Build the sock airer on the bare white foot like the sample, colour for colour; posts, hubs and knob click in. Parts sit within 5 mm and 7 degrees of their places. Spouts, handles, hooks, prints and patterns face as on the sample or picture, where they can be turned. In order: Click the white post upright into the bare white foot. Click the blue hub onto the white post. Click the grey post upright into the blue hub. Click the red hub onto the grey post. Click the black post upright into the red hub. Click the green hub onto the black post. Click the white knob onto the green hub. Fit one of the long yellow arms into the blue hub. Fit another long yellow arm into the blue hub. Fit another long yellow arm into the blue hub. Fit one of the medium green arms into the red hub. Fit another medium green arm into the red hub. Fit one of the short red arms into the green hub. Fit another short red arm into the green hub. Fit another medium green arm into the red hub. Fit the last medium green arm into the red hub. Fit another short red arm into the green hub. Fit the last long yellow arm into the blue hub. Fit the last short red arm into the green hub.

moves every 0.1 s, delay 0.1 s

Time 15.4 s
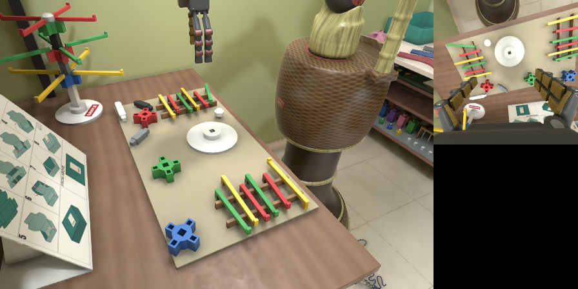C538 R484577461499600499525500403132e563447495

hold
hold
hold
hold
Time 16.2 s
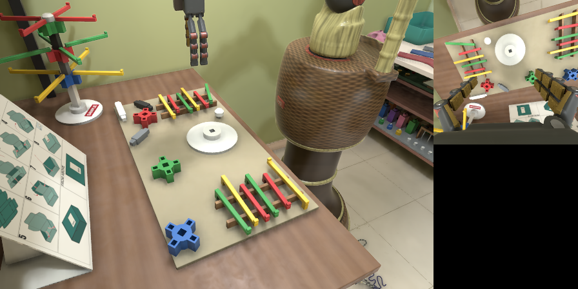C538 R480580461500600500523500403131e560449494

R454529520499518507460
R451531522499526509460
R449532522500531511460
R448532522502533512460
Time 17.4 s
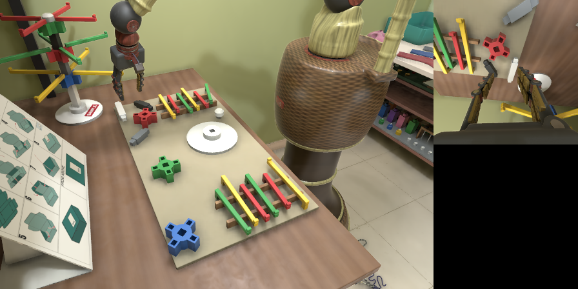C538 R419621485480593531418501443055e515488486

R472526513503511504500
R482521509502506503500
R490513505
R495509503
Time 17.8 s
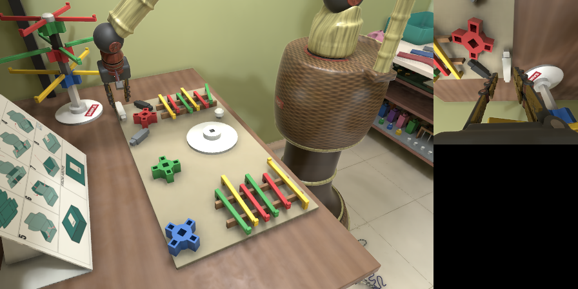C538 R409631489482591538410500457039e505505485

R498504502
R500502502
hold
R501500501
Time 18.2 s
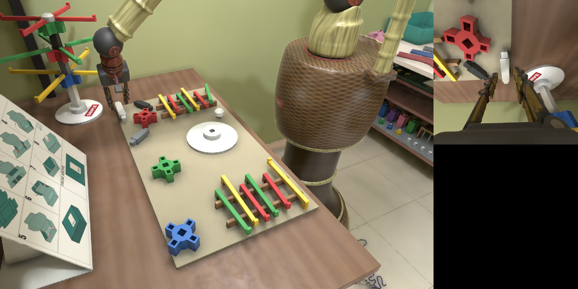C538 R408634489481591538410500457039e503509485

hold
hold
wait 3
R502497501
R502496502
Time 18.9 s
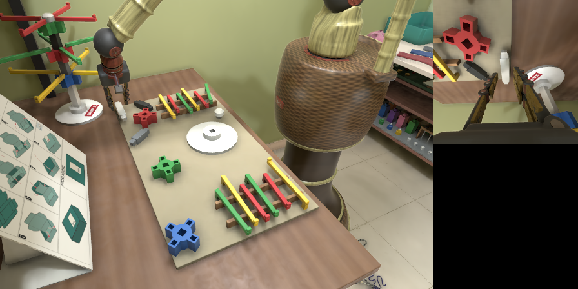C538 R408634489481591538410499456039e503509485

hold
hold
hold
R500505502
R500512504
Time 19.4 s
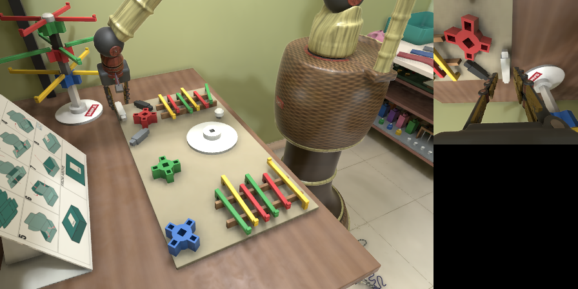C538 R408633490481591538410499456039e504508485

R500519505501500500500
R500520503501500500461
R501518501
R502513501
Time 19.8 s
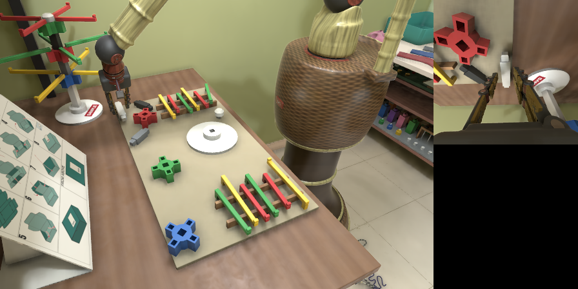C538 R407640491482590539410500457039e502514485

R501505501
R502501501
hold
hold
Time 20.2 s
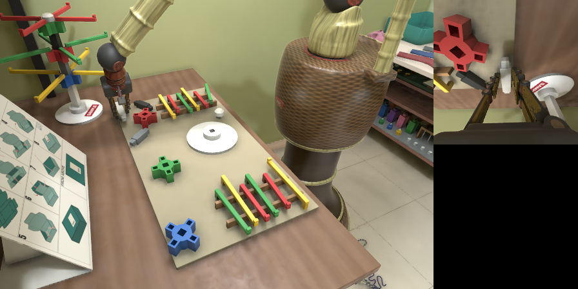C538 R407644491481590539410500457025e501516485

hold
R501490501
R501480501
R504471500499500500500
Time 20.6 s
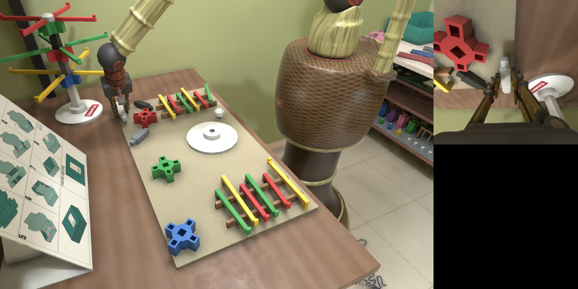C538 R408644491482590539410500457024e501516485

R510469498498500499500
R523468492494500497500
R536469487488500494500
R545472484482500491500
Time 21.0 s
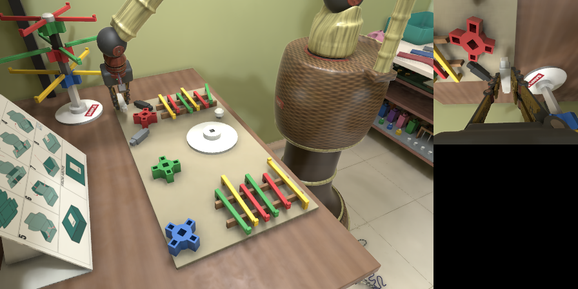C538 R412633489482592535410500456024e505505486

R548475484477499488500
R546478483474499486500
R544480483472499485500
R544482483472499485500
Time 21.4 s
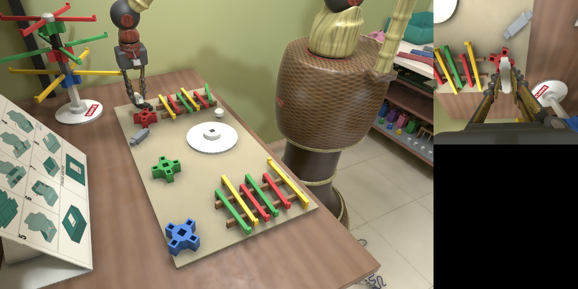C538 R430623482495600508411499455024e514488493

R544482482472499485500
R545483482472498485500
R545484483472498485500
R547489484472499485500
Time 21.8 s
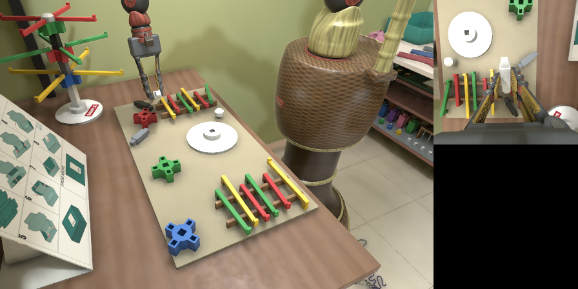C538 R447616475514595472412500453024e517482502

R548493483473499485500
R549497483473498485500
R550499483473498485500
R552502484475499485500
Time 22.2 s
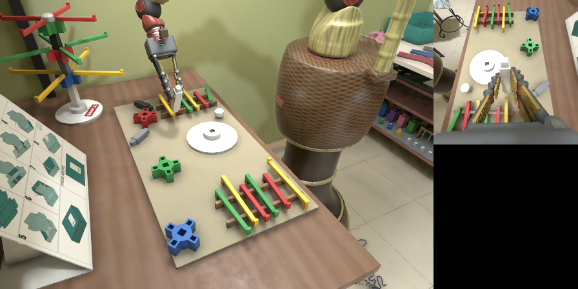C538 R466613468532574441413499451024e515485510

R552505485478499487500
R545508487484499491500
R535510490490499494500
R523509493495500497500
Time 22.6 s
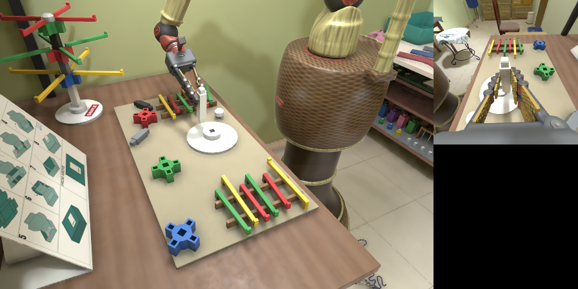C538 R485616462544548424413499450024e511494513

R514508496498500498500
R507505498
R504503500
hold
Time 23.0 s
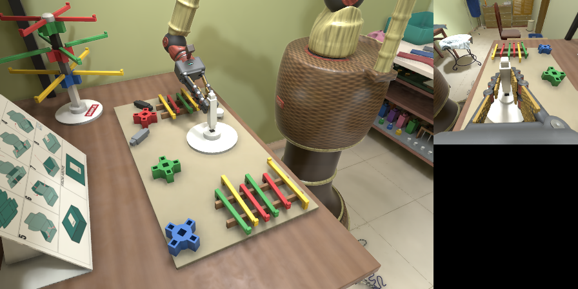C538 R492619460545543422413500450024e510498513

R501499500
hold
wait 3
R501499501
R500500502
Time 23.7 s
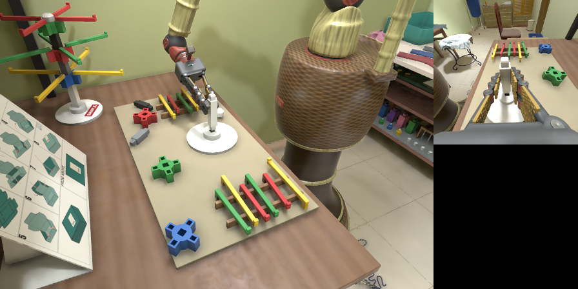C538 R492620460545543422413500450024e510498513

R500502502500499501500
R500503502
R500503501
R501502500
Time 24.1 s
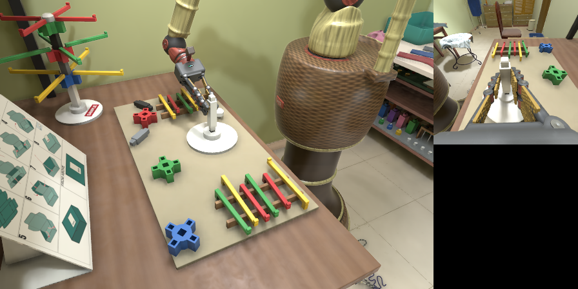C538 R491621461546543422414500449024e509499513

R501503500
R502504500
R501504500
R501504500
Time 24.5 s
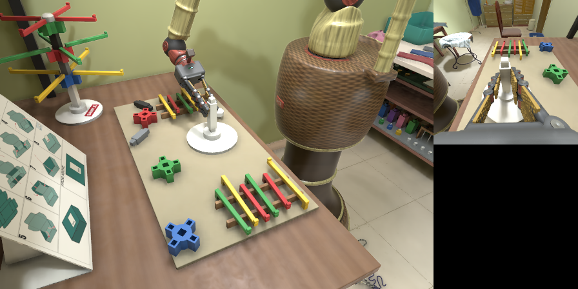C538 R491623461546543422414500449024e508500513

R501504500
R501504500
R501504500
R501504500
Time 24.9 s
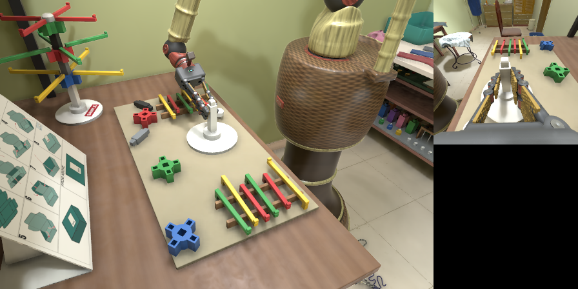C538 R491626461546543422414500449024e508502513

R501504500
R501504500
R501506500
R501507500
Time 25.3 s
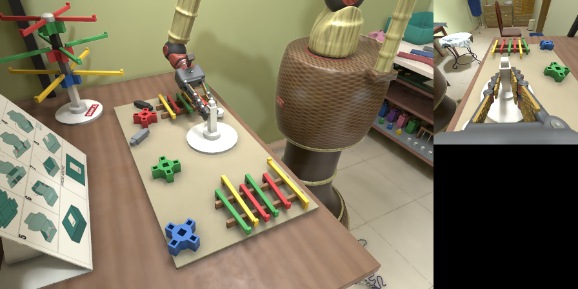C538 R491626461546543422414500449024e507504513

R500499500500500500500
R501499499501500501500
hold
hold
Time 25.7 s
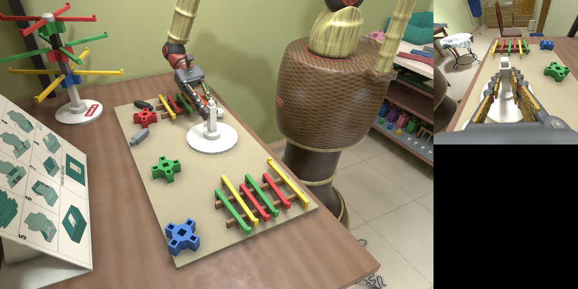C538 R491626461546543422414500449024e507504513

hold
hold
R502491500
R501483500
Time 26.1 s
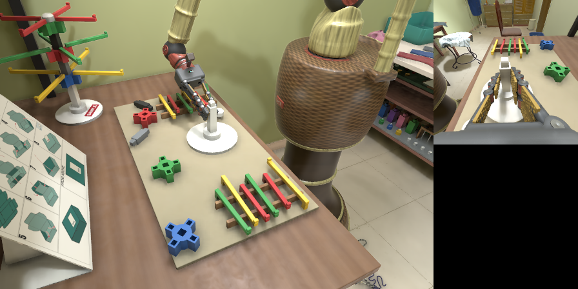C538 R491626461546543422414500449024e507503513

R497475498502501501500
R492474496504502502500
R485479491508503505500
R479487488513505508500
